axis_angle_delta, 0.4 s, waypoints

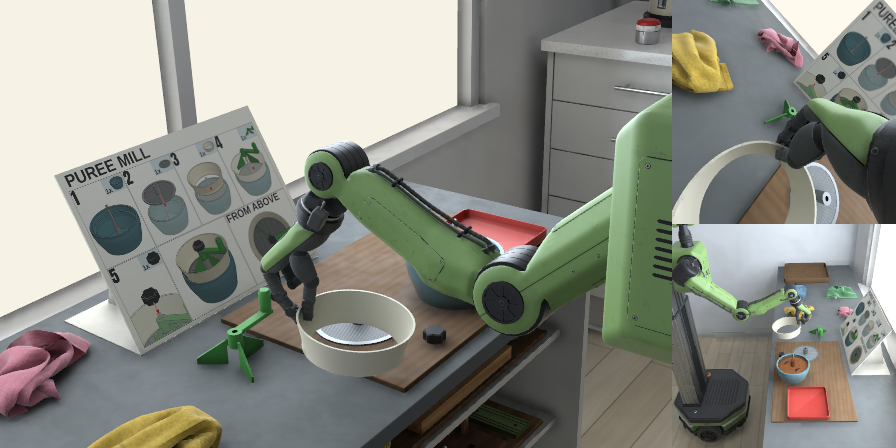R 629 -89 107, -22 -6 -97, 94 27 -23, 0, tips 15 40 124, 23 50 125, 8 51 124, -10 43 55. Base. Camera -189 808 764, 59 -70 -40, -78 -62 -5

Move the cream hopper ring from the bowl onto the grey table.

position: 0.4 6.8 -3.3; rotation: 0.00 0.01 1.00 14.4; thumb: 0.4 3.3 -1.7; index: -0.4 -1.6 -0.8; middle: -0.4 -1.4 -0.8; ring: 0.0 0.0 0.0
base: 0.0 0.0 0.0
